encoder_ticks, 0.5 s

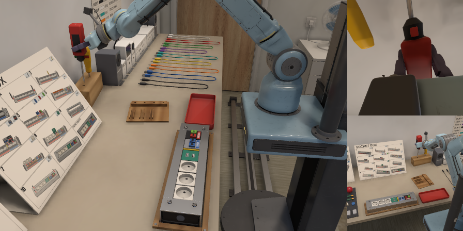R joints -6 41 -11 90 142 24 28, 798 9 1074, 91 10 -40, -11 99 1, 41. Torso joints 535. Base. Camera 332 1052 1405, 10 -86 -50, -99 -12 1
1983,2509,1927,3075,3660,2317,2366,41,535,0,0,2048

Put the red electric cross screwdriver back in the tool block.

1969,2521,1908,3063,3688,2308,2366,32,535,0,0,2048
